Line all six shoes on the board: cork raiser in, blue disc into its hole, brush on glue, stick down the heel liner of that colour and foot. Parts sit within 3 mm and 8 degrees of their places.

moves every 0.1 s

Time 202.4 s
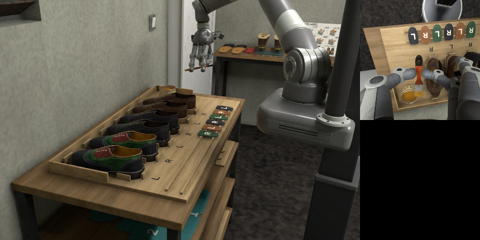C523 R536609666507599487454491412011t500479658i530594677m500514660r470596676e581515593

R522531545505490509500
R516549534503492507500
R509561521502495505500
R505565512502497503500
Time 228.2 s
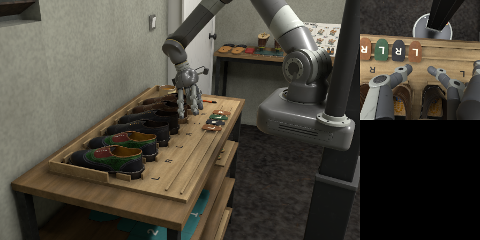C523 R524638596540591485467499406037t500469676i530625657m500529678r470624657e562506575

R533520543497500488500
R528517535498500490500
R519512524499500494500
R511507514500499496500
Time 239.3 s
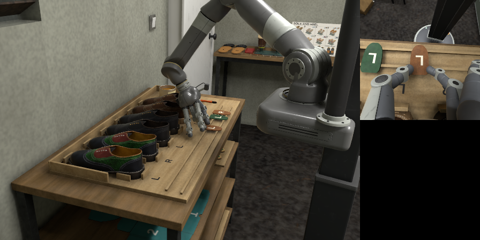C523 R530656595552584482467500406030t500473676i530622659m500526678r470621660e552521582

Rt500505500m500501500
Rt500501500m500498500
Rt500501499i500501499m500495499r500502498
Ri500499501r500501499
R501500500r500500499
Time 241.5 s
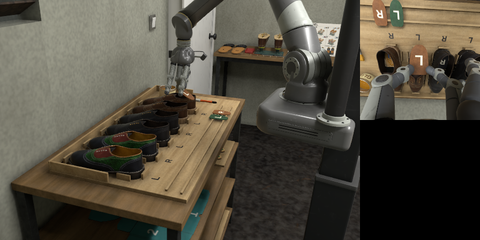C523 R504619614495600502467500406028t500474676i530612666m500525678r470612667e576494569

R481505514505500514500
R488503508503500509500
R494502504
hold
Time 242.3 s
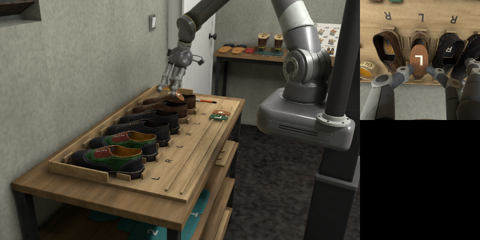C523 R497620618480598507467500406028t500474676i530612666m500525678r470612667e579495571

hold
hold
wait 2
R500501499
hold
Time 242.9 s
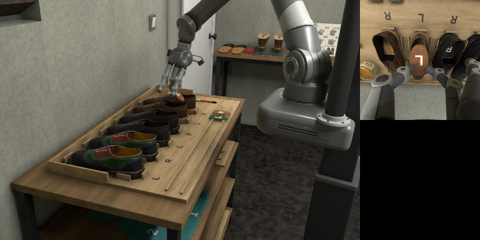C523 R497621618480598507467500406028t500474676i530612666m500525678r470612667e579495571

hold
hold
R503511500499501501500
R505523499499502502500
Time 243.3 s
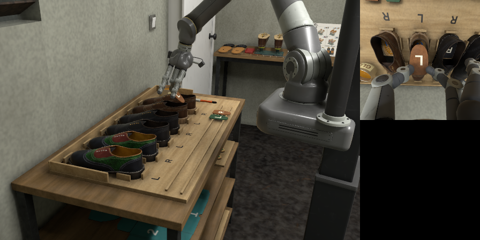C523 R498624618479598507466499406028t500474676i530612666m500525678r470612667e579495572

R506529499
R506528498500501501500
R504522497
R504515498
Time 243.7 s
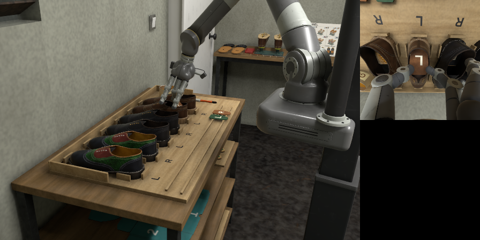C523 R500635617478597507464499407028t500473676i530612666m500525678r470612667e577499576

R503510499
R501506500
hold
Ri500501500r500505496
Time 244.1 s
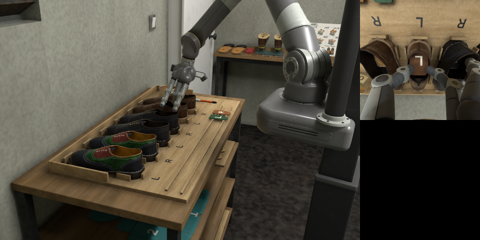C523 R501637617478597507464499407028t500473676i530612666m500525678r470612667e576500577

Rt500501499i500504498m500498499r500509493
Rt500499500i500508494m500501500r500508494
R500500500t500497500i500510492m500502500
Ri500509493m500503500r500505496
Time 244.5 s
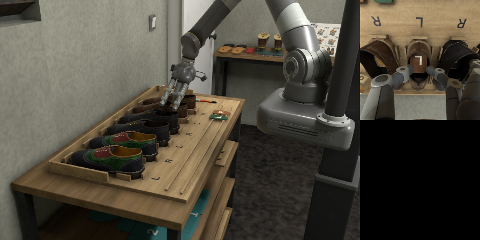C523 R501637617478597507464499407030t500472676i530621660m500526678r470620662e576500577

Rm500502500r500505495
hold
Rr500505496
Rr500503497
Rr500505496
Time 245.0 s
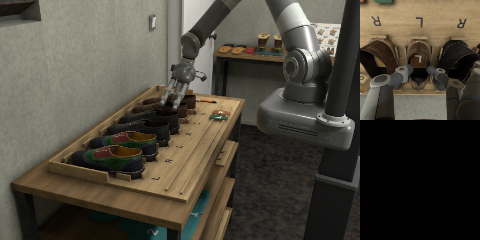C523 R501637617478597507464499407033t500471676i530625657m500527678r470623659e576500577

Rr500502498
hold
hold
R501489500
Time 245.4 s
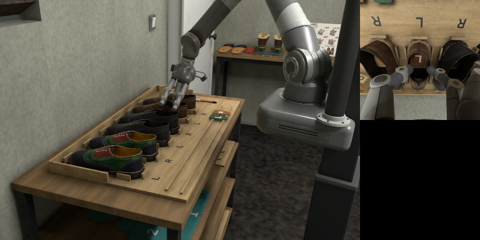C523 R501637617478597507464499407033t500471676i530625657m500527678r470625657e576500577

R504479501499500499500t500498500m500502500
R515479507497500493500
R526485515496499487500m500502500
R535492522494499482500
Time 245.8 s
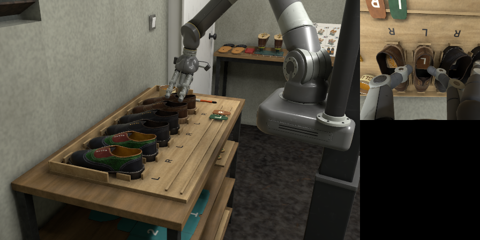C523 R509629621491600502465499406037t500469676i530625657m500529678r470625657e579498575

R543497525492499478500
R546505526492499476500
R546514526492499476500
R544524525492499477500
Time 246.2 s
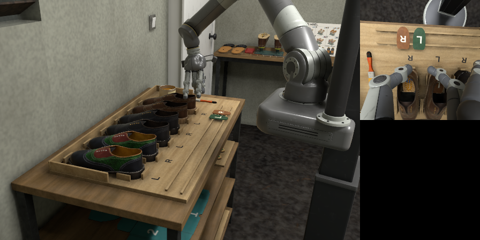C523 R529632632524597490466499406037t500469676i530625657m500529678r470625657e573506582

R542530524493499478500
R537530521495499480500
R530526517496500484500
R521518511497500488500
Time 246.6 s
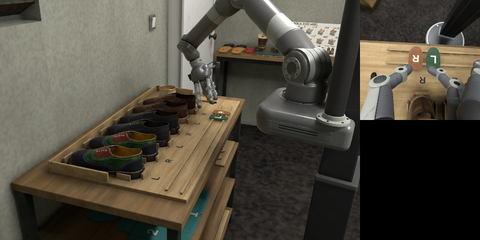C523 R545643640547586482466499406037t500469676i530625657m500529678r470625657e564523592

R514511506499499492500
R506505503
hold
hold
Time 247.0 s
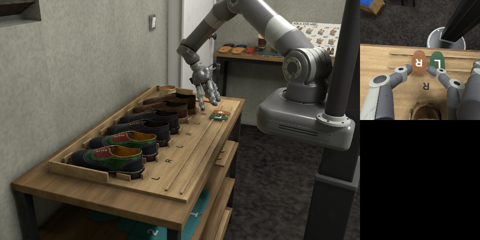C523 R547645641551584482467500405037t500469676i530625657m500529678r470625657e562527593

hold
hold
R500511500
R500521500
R500522500499501500500e500515508
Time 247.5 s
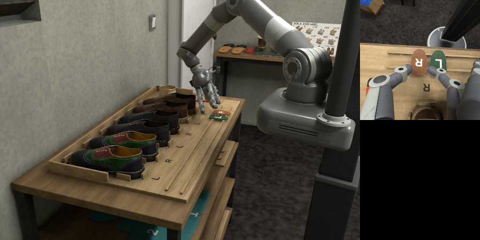C523 R547650641552584482467500405037t500469676i530625657m500529678r470625657e561530594

R500517500e501512507
R501512500e500508504
R500508500e500504502
Re500502501
